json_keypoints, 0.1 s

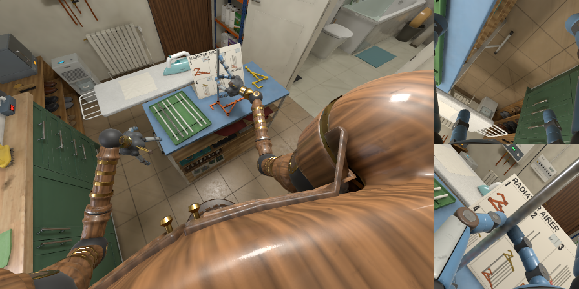R 849 -382 226, 89 46 1, 46 -89 0, 8, tips 0 -14 178, 140 1 163, -1 13 177, -146 0 157. L 640 210 100, 38 -7 -92, -92 2 -38, 195, tips 0 110 179, 110 0 179, 0 -110 179, -110 0 179. Base. Camera 95 -28 853, 43 -20 -88, -42 -91 0
{"right": {"points": [743.0, -437.6, 225.2, 843.1, -370.0, 226.1, 855.9, -394.7, 226.1], "thumb": [0.0, -14.1, 177.9], "index": [140.0, 1.1, 162.6], "middle": [-0.7, 13.4, 177.1], "ring": [-145.9, 0.3, 156.5]}, "left": {"points": [594.8, 218.3, 210.4, 541.0, 212.4, 58.5, 740.0, 207.8, 141.0], "thumb": [0.0, 109.8, 178.8], "index": [109.8, 0.0, 178.8], "middle": [0.0, -109.8, 178.8], "ring": [-109.8, 0.0, 178.8]}, "base": [0.0, 0.0, 0.000]}

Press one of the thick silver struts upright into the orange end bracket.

{"right": {"points": [743.3, -438.7, 223.0, 845.2, -374.6, 223.9, 854.4, -392.3, 223.9], "thumb": [0.0, 17.5, 153.7], "index": [129.5, 0.4, 170.5], "middle": [0.7, -30.0, 138.6], "ring": [-137.0, -0.4, 163.6]}, "left": {"points": [594.7, 218.2, 210.5, 540.9, 212.3, 58.6, 739.9, 207.7, 141.1]}}
